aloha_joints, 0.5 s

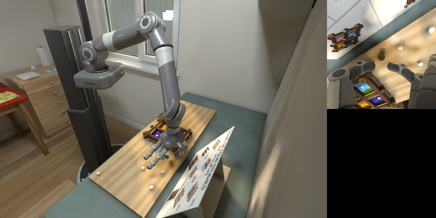R joints 8 63 -33 91 36 47 71, 559 -305 75, 0 0 -100, -84 -54 0, 29, tips 0 -28 158, 30 125 157, 0 25 160, -30 124 158. Torso joints 884. Base. Camera 622 -885 729, -15 83 -54, 98 19 1
[0.132, 1.107, -0.578, 1.595, 0.631, 0.826, 1.232, 0.19, 0.000, -0.028, 0.158, 0.030, 0.125, 0.157, 0.000, 0.025, 0.160, -0.030, 0.124, 0.158, 0.884, 0.000, 0.000, 0.000]

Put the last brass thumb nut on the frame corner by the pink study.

[0.135, 1.122, -0.570, 1.590, 0.646, 0.810, 1.233, 0.20, 0.000, -0.028, 0.158, 0.030, 0.125, 0.157, 0.000, 0.026, 0.160, -0.030, 0.126, 0.157, 0.884, 0.000, 0.000, 0.000]
